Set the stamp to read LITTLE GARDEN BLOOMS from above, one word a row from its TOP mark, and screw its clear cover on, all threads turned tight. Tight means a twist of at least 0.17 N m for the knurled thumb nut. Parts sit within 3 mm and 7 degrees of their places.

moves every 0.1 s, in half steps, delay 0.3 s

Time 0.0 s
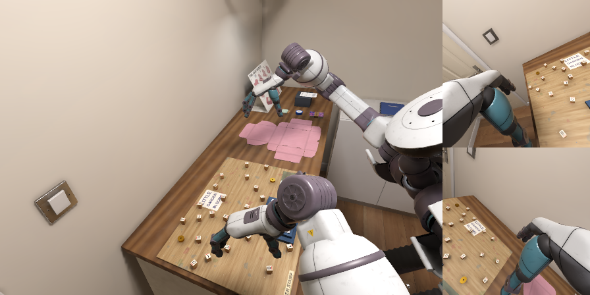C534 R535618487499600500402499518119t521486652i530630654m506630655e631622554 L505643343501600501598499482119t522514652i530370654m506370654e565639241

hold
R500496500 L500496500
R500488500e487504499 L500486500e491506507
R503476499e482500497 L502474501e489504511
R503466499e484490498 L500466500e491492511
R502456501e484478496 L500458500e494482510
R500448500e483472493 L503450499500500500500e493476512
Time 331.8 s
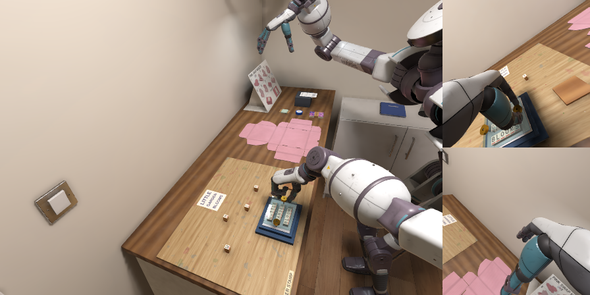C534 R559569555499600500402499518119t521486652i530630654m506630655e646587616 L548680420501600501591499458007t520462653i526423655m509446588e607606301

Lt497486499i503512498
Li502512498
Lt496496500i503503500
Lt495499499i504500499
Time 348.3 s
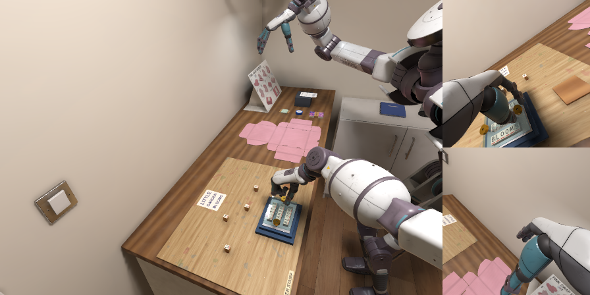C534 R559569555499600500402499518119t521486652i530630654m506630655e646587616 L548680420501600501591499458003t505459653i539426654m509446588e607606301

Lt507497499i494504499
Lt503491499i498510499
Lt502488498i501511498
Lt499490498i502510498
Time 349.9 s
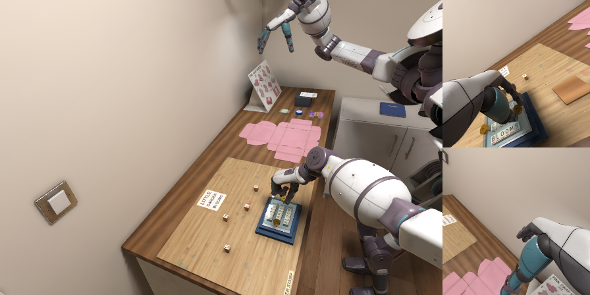C534 R559569555499600500402499518119t521486652i530630654m506630655e646587616 L548680420501600501591499459000t507455653i538430655m509446588e607606301

Lt509509500i491491500
Lt515509500i486491500
Lt514506499i487495499
Lt510500499i492501499
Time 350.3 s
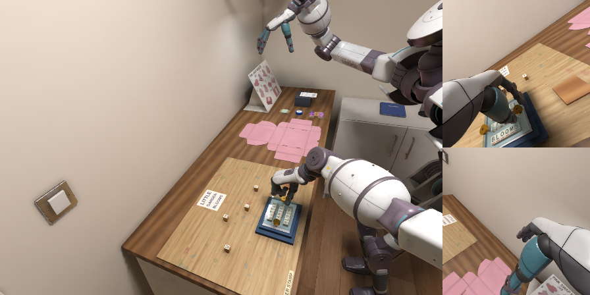C534 R559569555499600500402499518119t521486652i530630654m506630655e646587616 L548680420501600501591499458005t507460654i537424655m509446588e607606301

Lt505493499i497508499
Lt502489499i500511499
Lt499490498i501510498
Li502509498
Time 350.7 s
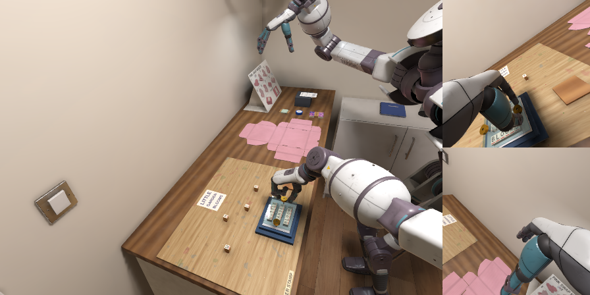C534 R559569555499600500402499518119t521486652i530630654m506630655e646587616 L548680420501600501591499458010t521464653i524422654m509446588e607606301

L500502500t497491498i503509497
Lt497490498i505510497
Lt495489498i505510497
Lt495488499i505511498
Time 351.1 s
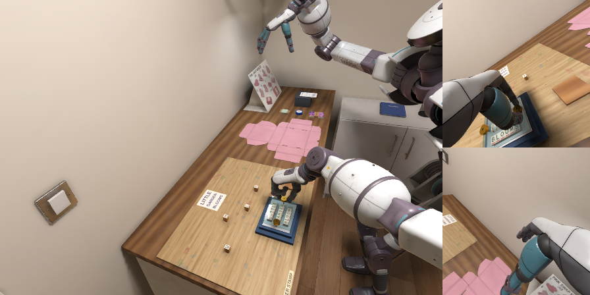C534 R559569555499600500402499518119t521486652i530630654m506630655e646587616 L548680421501600501591499458007t520462653i525423655m509446588e607606301

Lt496487499i505512498
Lt498486499i504512498
Lt500487498i502512497
Lt497496499i503503499
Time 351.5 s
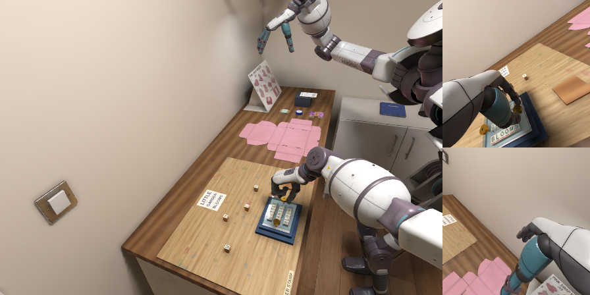C534 R559569555499600500402499518119t521486652i530630654m506630655e646587616 L548680421501600501591499459004t512460654i533426655m509446588e607606301

Lt496499499i504500499
Lt496501500i504498500
Lt499503500i500495500
Lt506507500i494492500
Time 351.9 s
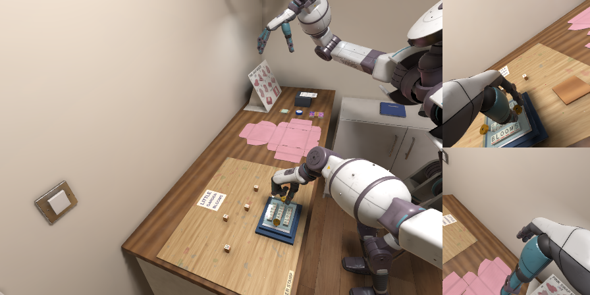C534 R559569555499600500402499518119t521486652i530630654m506630655e646587616 L548680420501600501591499459000t506457653i539430654m509446588e607606301

Lt513509500i487491500
Lt516508500i486493500
Lt512503500i490498500
Lt506495499i495505499
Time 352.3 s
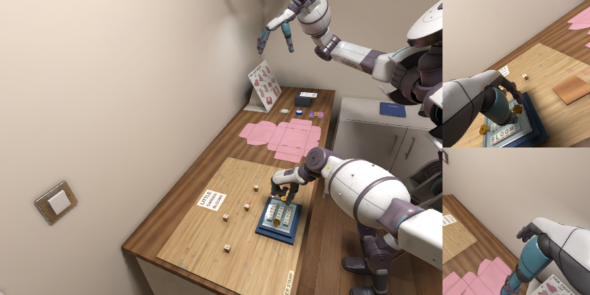C534 R559569555499600500402499518119t521486652i530630654m506630655e646587616 L548680420501600501591499458008t510462653i534422654m509446588e607607301

Lt502490498i499510498
Lt501489498i500511498
Lt499490498i502510498
Lt498490498i503510498
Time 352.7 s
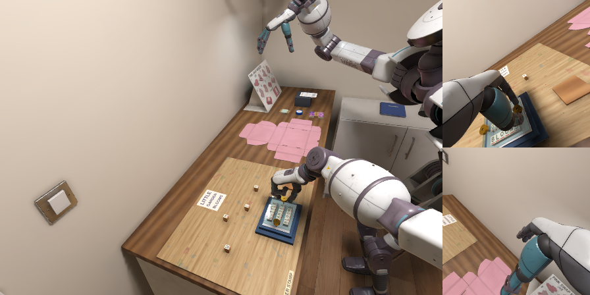C534 R559569555499600500402499518119t521486652i530630654m506630655e646587616 L548680421501600501591499458009t522463653i524422654m509446588e607607301

Lt496490498i504510498
Lt495489498i505511498
Lt495488498i506511497
Lt495486498i505512497
Lt497486498i504512497
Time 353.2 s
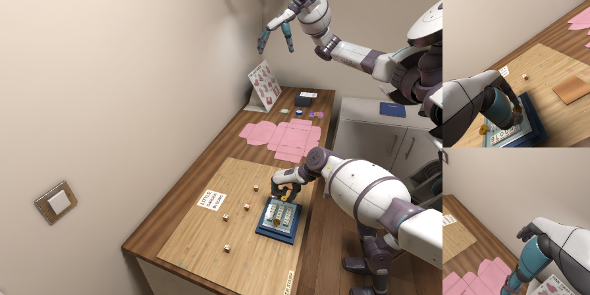C534 R559569555499600500402499518119t521486652i530630654m506630655e646587616 L548680421501600501591499458008t519463653i526423655m509446588e607606301

Lt499486499i502512498
Lt501488499
Lt496499500i503501500
Lt495501500i505498500
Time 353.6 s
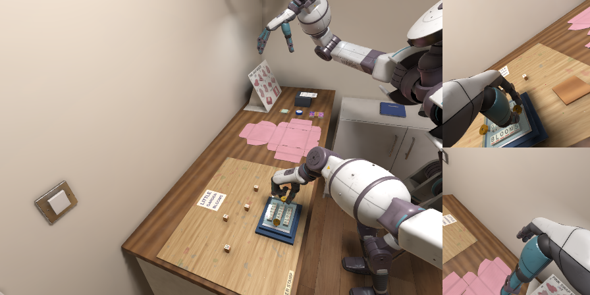C534 R559569555499600500402499518119t521486652i530630654m506630655e646587616 L548680421501600501591499459000t509457653i535428655m509446588e607606301

Lt497503500i503496500
Lt503506500i497493500
Lt511509500i490491500
Lt516509500i486492500
